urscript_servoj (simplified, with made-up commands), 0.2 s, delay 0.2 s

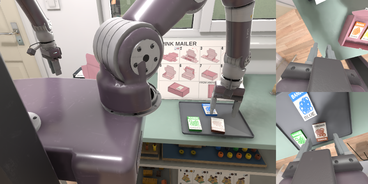R joints 47 52 17 90 0 22 -37, 341 -494 79, -1 1 -100, -18 -98 0, 69. L joints 11 49 3 96 0 32 -43, 495 275 161, 1 0 -100, -52 -85 -1, 28. Torso joints 736. Base. Camera -253 -255 524, 84 14 -52, 14 -99 -4
right: servoj([0.8278, 0.9001, 0.2996, 1.5727, -0.0054, 0.3779, -0.6433])
right: rq_move(68)
left: servoj([0.1984, 0.8483, 0.0554, 1.6747, 0.0021, 0.5507, -0.7500])
left: rq_move(180)
set_torso([0.736])
set_base([0.000, 0.000, 0.0000])

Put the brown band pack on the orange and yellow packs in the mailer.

right: servoj([0.8242, 0.9811, 0.3183, 1.5224, -0.0061, 0.3285, -0.6386])
set_base([0.000, 0.000, 0.0001])
